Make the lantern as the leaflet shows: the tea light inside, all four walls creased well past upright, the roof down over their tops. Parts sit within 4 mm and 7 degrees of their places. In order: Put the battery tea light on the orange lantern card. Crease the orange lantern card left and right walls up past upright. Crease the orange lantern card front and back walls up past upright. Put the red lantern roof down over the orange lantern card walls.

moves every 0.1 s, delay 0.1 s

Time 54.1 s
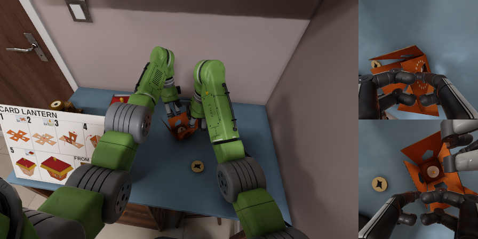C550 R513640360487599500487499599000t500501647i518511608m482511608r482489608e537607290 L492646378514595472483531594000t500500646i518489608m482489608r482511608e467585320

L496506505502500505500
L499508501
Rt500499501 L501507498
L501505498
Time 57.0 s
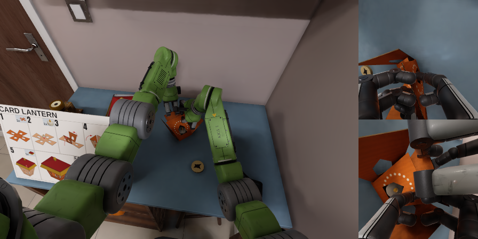C550 R504651379466585540490454588000t500500647i518511608m482511608r482489608e539625283 L490650382506596474481527594000t500500646i518489609m482489608r482511608e469587322

R507489486494496491500
R510487481491495489500
R512487477489493488500
R513490476488493488500e495486509 Le500501500
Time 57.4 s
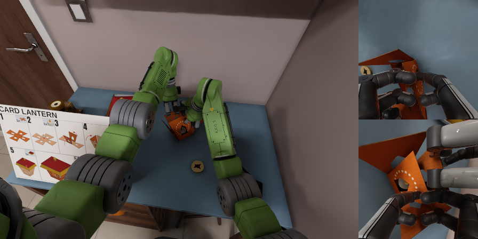C550 R507647373475592529479465591000t500500647i518511608m482511608r482489608e538621285 L490650382506596474481527594000t500500646i518489609m482489608r482511608e469587322

R512495476488493488500 Li500500502
R511497478489493489500 L500500498
R509499481490494491500 L498494499
R508501484492496493500 L497489501501500501500
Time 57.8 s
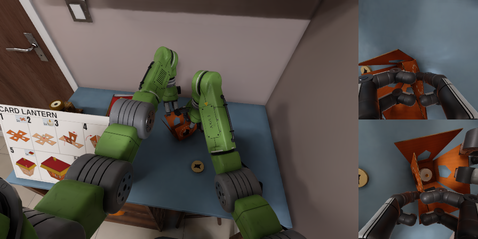C550 R512645363488598513465484592000t500500647i518511608m482511608r482489608e536616286 L490649381507596474481527594000t500500646i518489609m482489608r482511608e469586322

R508501486494498495500 L496489505503500502500i500500499
R508500486496499497500e502491495 L495493507506500503500e501498502
R508499487497500498500e502494497 L494497508508500504500i500500498e501506497
R508499487497500498500e501499499 L493499508509501505500e501511495
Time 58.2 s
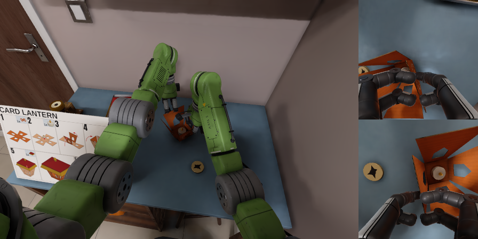C550 R515647357494600505462493592000t500500647i518511608m482511608r482489608e536614284 L488648385503598479480521596000t500500646i518489609m482489608r482511608e469586322

R508501486496500498500 L493501509509500506500
R507500488497500498500 L494499510509500505500
R504500492498500499500 L496499505505500503500
L498499500
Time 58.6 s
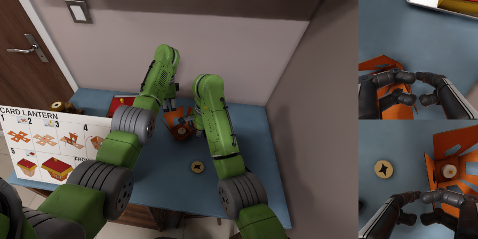C550 R518648352497600501462498592000t500500647i518511608m482511608r482489608e537613282 L485648389496600491480508598000t500500646i518489608m482489608r482511608e469590320

hold
hold
R500499499
R500495499e500495502 L500495498e500495501
R500488499e500489502 L500488498e500489501
